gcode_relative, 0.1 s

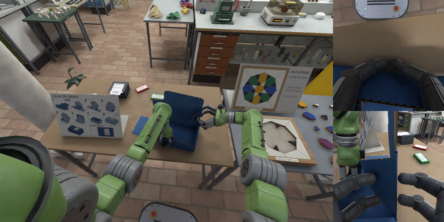R 597 -47 159, 10 93 -34, 99 -11 0, 30, tips 18 -25 131, 18 21 130, -18 21 130, -18 -19 131. L 467 111 21, -15 -8 -99, 1 100 -8, 2, tips 18 9 147, 18 -9 147, -18 -10 146, -18 9 146. Base. Camera 104 16 798, 60 14 -79, 22 -97 0

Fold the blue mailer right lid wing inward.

T1 G91 G1 X-5.0 Y-15.9 Z0.0 A0.0 B0.0 C0.0 S30.8
T2 G91 G1 X0.0 Y0.0 Z0.0 A0.0 B0.0 C0.0 S2.5
